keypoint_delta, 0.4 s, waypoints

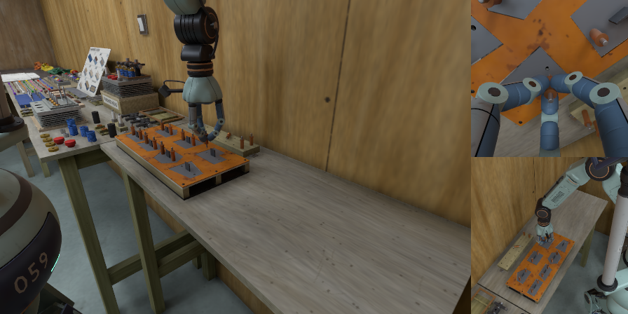R -80 241 653, 1 100 0, 53 -1 85, 3, tips 0 -9 146, 9 5 146, -9 6 146. Base. Camera 289, -1 42 91, 100 2 0

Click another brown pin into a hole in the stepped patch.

R499506498496500494502500505t500517490i479488484m522486483 B499500500
